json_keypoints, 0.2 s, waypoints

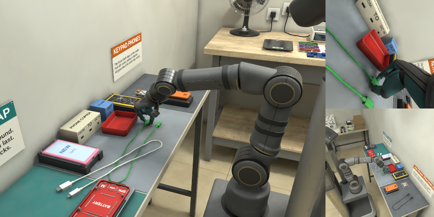R 426 -69 867, -6 -29 -95, 98 -18 0, 6, tips 11 24 104, 14 47 104, 6 37 53. Base. Camera 68 742 1377, 31 -83 -46, -94 -35 0
{"arm": {"points": [432.6, -33.7, 981.1, 413.1, -66.6, 866.6, 438.7, -71.3, 866.5], "thumb": [11.5, 23.7, 103.7], "index": [13.6, 47.2, 104.2], "middle": [5.7, 37.3, 52.9]}, "base": [0.0, 0.0, 0.000]}

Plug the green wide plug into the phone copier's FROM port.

{"arm": {"points": [437.3, -29.1, 998.0, 425.3, -64.4, 883.5, 445.2, -65.5, 883.5], "thumb": [14.5, 38.7, 99.7], "index": [15.6, 35.2, 99.2], "middle": [5.6, 37.5, 52.6]}, "base": [0.0, -0.1, 0.000]}
